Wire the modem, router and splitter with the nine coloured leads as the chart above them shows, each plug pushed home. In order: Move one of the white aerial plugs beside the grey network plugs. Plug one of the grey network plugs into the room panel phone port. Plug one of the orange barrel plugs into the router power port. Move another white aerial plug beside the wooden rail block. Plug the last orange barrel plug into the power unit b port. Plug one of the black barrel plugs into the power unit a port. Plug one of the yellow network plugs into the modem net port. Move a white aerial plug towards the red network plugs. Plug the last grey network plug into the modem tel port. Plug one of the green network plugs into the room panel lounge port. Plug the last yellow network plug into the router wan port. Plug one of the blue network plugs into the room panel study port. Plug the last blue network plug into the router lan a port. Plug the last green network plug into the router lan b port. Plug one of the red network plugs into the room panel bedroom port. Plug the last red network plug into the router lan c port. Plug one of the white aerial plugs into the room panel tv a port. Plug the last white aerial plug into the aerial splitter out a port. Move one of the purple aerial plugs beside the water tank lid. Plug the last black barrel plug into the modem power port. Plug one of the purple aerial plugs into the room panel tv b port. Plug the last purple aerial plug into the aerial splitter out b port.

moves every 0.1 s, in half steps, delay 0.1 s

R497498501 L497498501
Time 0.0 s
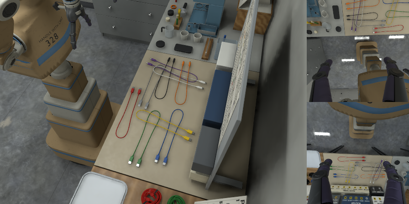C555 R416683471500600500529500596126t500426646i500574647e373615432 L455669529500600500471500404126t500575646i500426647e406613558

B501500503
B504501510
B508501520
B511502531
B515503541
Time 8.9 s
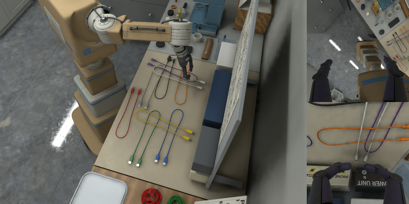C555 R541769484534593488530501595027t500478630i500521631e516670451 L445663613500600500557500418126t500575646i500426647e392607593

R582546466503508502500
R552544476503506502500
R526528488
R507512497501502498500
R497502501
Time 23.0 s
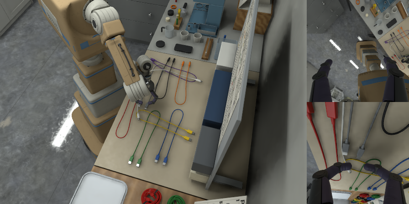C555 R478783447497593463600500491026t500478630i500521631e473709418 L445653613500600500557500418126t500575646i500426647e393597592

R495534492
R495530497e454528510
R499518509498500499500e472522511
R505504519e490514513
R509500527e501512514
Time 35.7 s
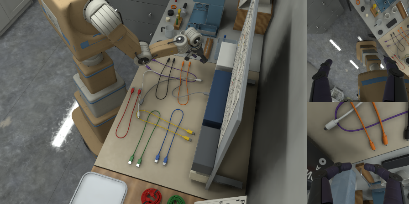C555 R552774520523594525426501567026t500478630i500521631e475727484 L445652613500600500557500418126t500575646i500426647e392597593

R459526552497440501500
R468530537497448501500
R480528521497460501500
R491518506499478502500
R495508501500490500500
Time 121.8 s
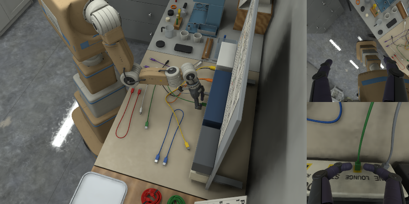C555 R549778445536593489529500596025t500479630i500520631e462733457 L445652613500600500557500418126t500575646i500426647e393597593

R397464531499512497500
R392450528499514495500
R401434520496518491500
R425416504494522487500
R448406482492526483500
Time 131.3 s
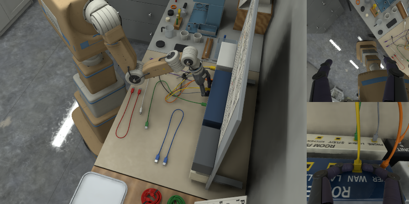C555 R557752445547587488528499596018t500482628i500517630e469731458 L445653613500600500557500418126t500575646i500426647e393597593

R489482503498500499500
R481470505497502501500t500496501i500503500
R470458503498510503500t500498501i500504501
R458452493500520504500
R442470457502530504500
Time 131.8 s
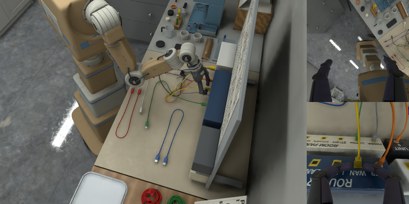C555 R553746445546587485531500595025t500478629i500519630e468731454 L445652613500600500557500418126t500575646i500426647e393597593

R430492422504534505500
R429508401503536507500
R434518397503536507500
R436524393504536505500
R438530394502538504500
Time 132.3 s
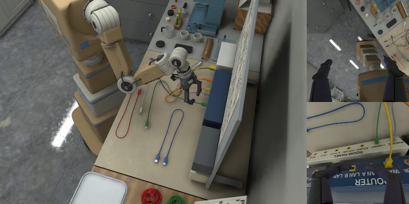C555 R537745425536590475557500582027t500478630i500521630e460731445 L445652613500600500557500418126t500575646i500426647e393597593

R441534396501540503500
R446540397501542503500
R451548400501546503500
R455552405499550502500
R455554409497554501500
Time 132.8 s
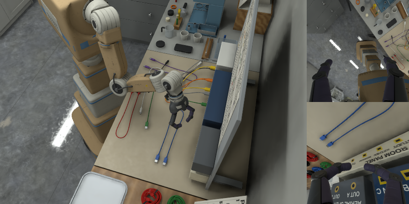C555 R523756398523591467583499556027t500478630i500521630e453731441 L445652613500600500557500418126t500575646i500426647e393597593

R453554413498556499500
R447550418500556500500
R441548424500556500500
R440546429500556500500
R440548433502558501500
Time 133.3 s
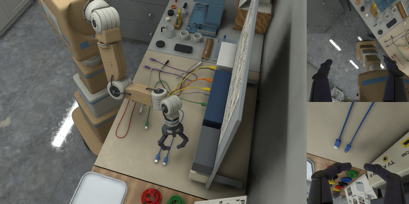C555 R510770375504592460600500510027t500478630i500521630e452728435 L445652613500600500557500418126t500575646i500426647e393597593

R453548450503550499500
R472544473503538499500
R486530489501524498500
R495512497500512500500
hold
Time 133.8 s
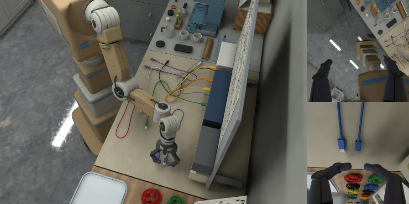C555 R500782364489593464596500471027t500478630i500521630e459725431 L445653613500600500557500418126t500575646i500426647e393597593

R497498501
hold
hold
R490514497500502500500
R486528492498504499500
R488532493498504499500
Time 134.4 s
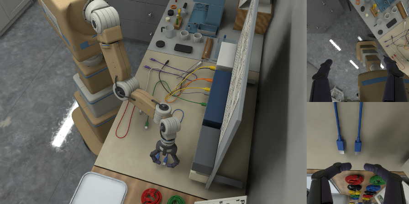C555 R499785364488593465595500468027t500478630i500521630e460725431 L445653613500600500557500418126t500575646i500426647e393597593

R494528499e518500509
R502516513
R506504525
R507498530
R507498530
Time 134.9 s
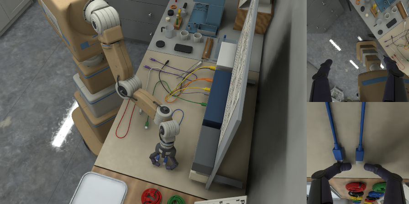C555 R499791365488593464594500467027t500478630i500521630e462726434 L445653613500600500557500418126t500575646i500426647e393597593

R507498530
R508498529
R503500518
hold
hold
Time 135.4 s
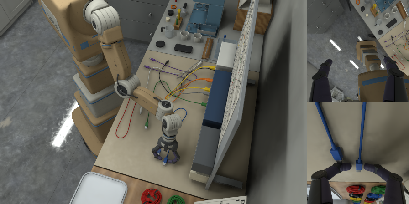C555 R501791372487592464594500467027t500478630i500521630e460728436 L445653613500600500557500418126t500575646i500426647e393597593

Rt500500501
hold
hold
R499502497500502500500t500506500i500495500
R500506496
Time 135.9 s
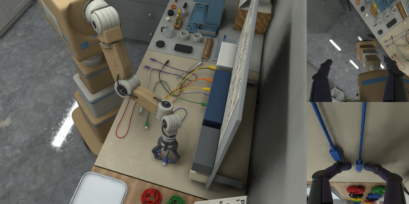C555 R501791372487593464594500467027t500478630i500521630e460728436 L445653613500600500557500418126t500575646i500426647e393597593

R499506497t500504500i500495500
R496506500t500502501i500496501
Rt500501501i500496501
Rt500501501i500496501
Rt500499500i500497499
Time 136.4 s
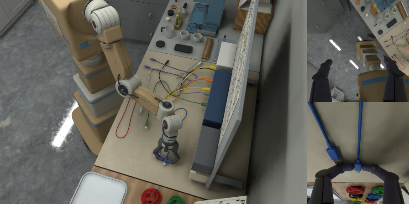C555 R502792371487593464594500466013t500484629i500514630e462727436 L445653613500600500557500418126t500575646i500426647e393597592

Rt500507496i500487493
Rt500513492i500479486
R496498500t500515492i500478485
R493480496t500516492i500477485
R493454493500496500500t500516491i500476484
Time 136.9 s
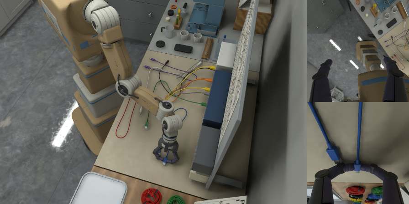C555 R502792371487593465594500466010t500486628i500512629e462727436 L445653613500600500557500418126t500575646i500426647e393597592

R491418488500486500500t500513493i500479487
R491394488500478500500t500512493
R498394511500464500500t500514491i500477484
R508408540502452501500t500516490i500475482
R515426563502444501500
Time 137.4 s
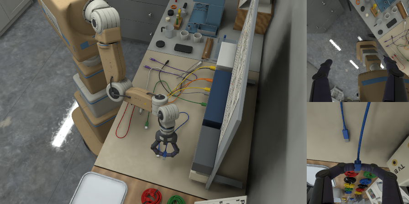C555 R501769371496593462599499487009t500486629i500512630e452726430 L445652613500600500557500418126t500575646i500426647e393597593

R521444574500442500500
R523454582500442500500
R520460590502440501500
R519468591502442501500
R519472596502444501500e491514534
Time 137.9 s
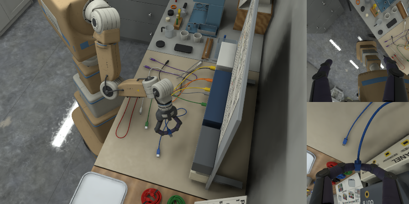C555 R508756392515592465592500539009t500486629i500512630e444729436 L445653613500600500557500418126t500575646i500426647e393597593

R519478600502444501500e492514533
R516482601503444499500
R516488604503446499500
R521496604500448500500
R530514598500450500500
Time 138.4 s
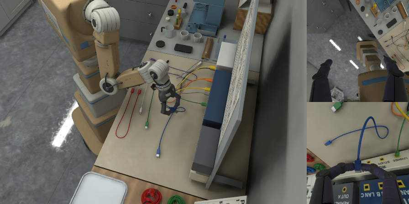C555 R513752420529593477562500579009t500486629i500512630e441733445 L445653613500600500557500418126t500575646i500426647e393597592

R539536582503456499500
R553564551503470499500
R564586513501486498500
R574592486501492498500
R578582475501492498500
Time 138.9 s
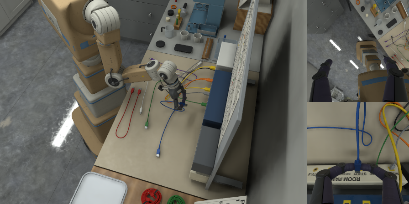C555 R527768433534593486538500593009t500486629i500512630e445736457 L445653613500600500557500418126t500575646i500426647e393597592

R574562475498490499500
R559540480498490499500
R536520487499494497500
R513506494499498497500
R502500497t500514491i500476483
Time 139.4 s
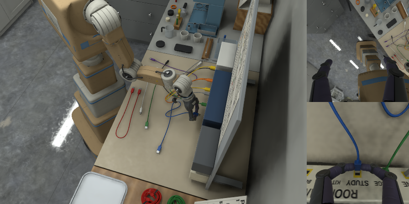C555 R543781428535593489530499595009t500486629i500512630e462734466 L445652613500600500557500418126t500575646i500426647e393597592

Rt500510494i500481488
Rt500507496i500486492
Rt500506497i500488493
R500496500
R503498499501498498500
R508500498502496497500
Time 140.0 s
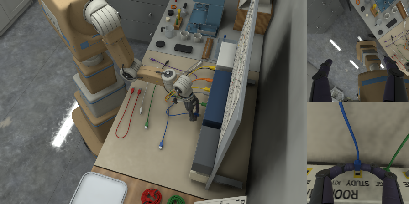C555 R543781428536593489530500595010t500486629i500512630e463734466 L445652613500600500557500418126t500575646i500426647e393597592

R511498497
R511496497
R509496496
R509496496
R509496496
